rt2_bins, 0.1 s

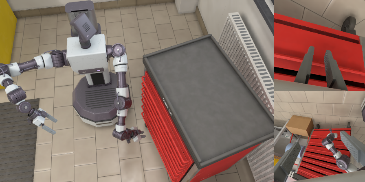R 518 -256 732, 30 57 -76, -91 -7 -41, 102. L 499 333 315, -16 65 -74, -97 -24 0, 26. Camera 1190 202 2186, -51 6 -86, 14 99 -1

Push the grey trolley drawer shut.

0 128 128 128 128 128 128 5 123 116 135 128 129 128 105
